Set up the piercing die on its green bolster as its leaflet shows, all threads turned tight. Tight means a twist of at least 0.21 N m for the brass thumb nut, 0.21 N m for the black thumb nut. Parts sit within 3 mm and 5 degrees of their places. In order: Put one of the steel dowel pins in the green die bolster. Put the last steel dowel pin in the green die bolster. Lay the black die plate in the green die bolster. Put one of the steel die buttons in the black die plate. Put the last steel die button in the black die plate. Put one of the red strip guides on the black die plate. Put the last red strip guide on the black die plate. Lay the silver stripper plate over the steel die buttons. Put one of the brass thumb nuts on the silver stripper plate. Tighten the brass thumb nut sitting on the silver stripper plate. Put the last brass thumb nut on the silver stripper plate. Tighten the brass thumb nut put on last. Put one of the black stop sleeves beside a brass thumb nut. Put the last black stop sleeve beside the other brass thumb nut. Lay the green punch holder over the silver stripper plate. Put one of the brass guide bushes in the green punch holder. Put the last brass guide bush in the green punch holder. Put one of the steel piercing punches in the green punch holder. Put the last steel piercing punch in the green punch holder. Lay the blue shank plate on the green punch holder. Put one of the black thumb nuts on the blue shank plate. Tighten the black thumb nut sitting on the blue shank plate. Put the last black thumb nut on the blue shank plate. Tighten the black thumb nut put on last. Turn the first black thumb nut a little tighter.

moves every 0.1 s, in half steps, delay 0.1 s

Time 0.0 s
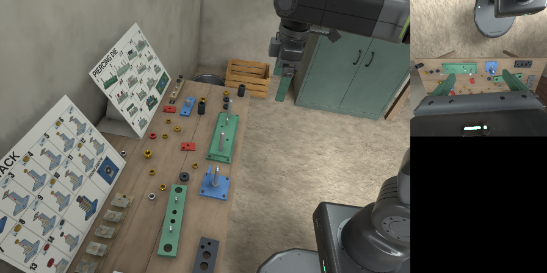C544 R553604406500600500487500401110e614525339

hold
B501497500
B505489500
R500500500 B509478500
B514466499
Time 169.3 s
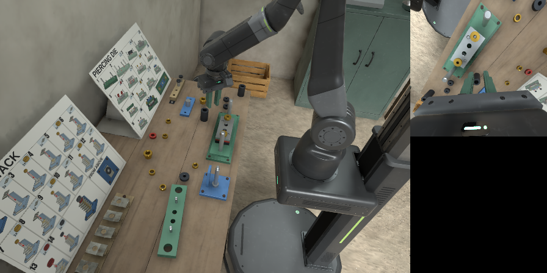C544 R515662456500600501413500450022e564533420

R481540557
R481550567497500499500
R481554567
R486550549
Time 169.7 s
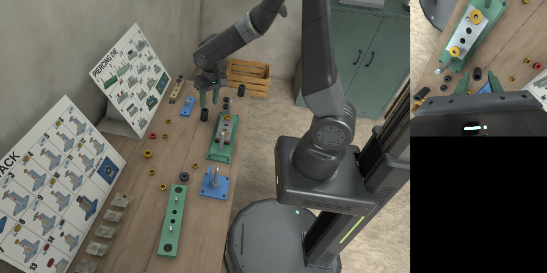C544 R511670467500600500413500450042e554539428

R493540523
R499524506
hold
R502500499
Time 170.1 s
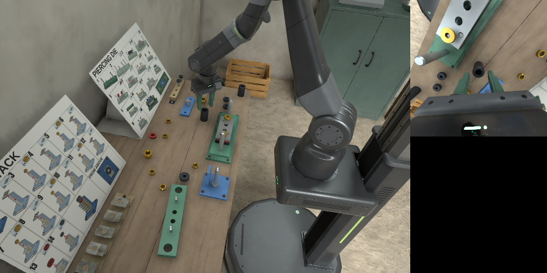C544 R509679474500600499413500450042e546545435

hold
hold
R502502499
R502510496501502502500
R502520496
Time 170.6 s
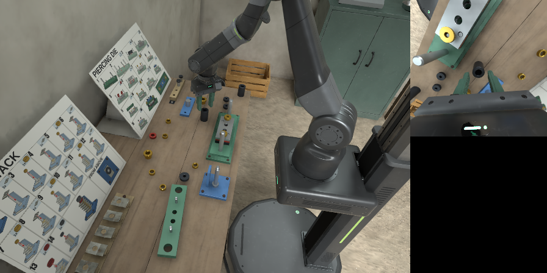C544 R509679474500600499413500450042e546545435

R502528499
R502528499
R502522499
R502514499
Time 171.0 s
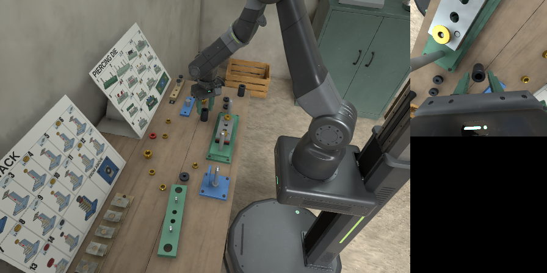C544 R509685474500600500413500451042e543548437

R502504499
hold
R502498499500500500480
hold
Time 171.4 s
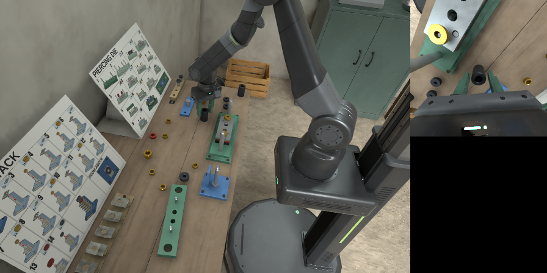C544 R509687474500600500413500451042e542549438

hold
hold
hold
hold
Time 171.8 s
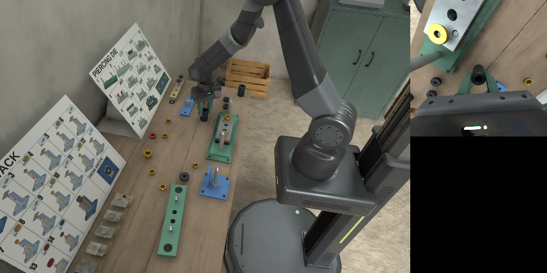C544 R509687474500600500413500451031e542549438

R501496497
R501490497
R503478493
R509454477
R515432457
R521422437
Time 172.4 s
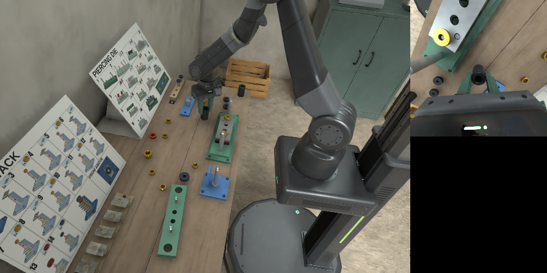C544 R509684473500600500413500451031e545546435

R525424423
R526428417
R526428417
R526428417
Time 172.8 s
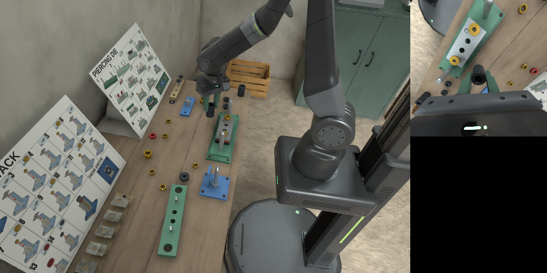C544 R514666457500600500413500451031e560535422

R528428416
R528434416
R525450420
R523488424
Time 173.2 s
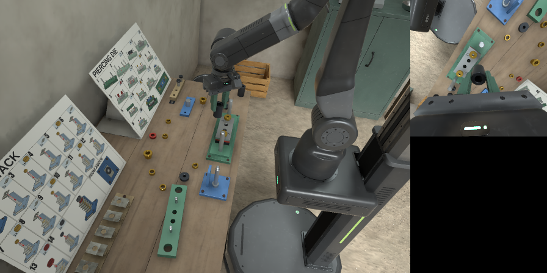C544 R520651439500600500413500451031e579528410

R520524435
R510538460
R504536483
R502520496
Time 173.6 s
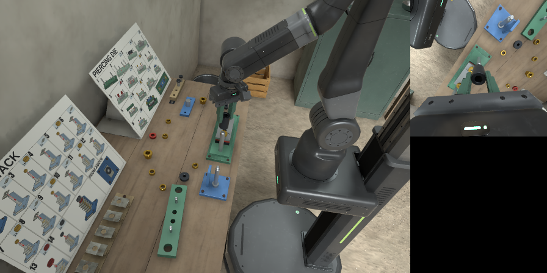C544 R524653426500600500413500451031e583527406

R502506499
hold
hold
hold
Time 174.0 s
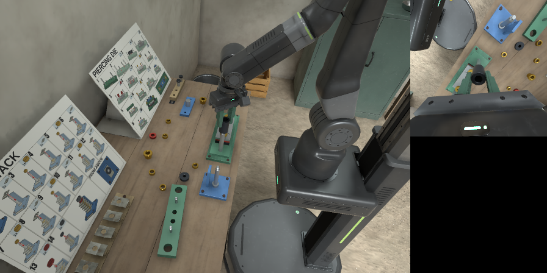C544 R524656426500600500413500451031e581527407

R501502502
R499508503
R501510502
R502510499
R502508499
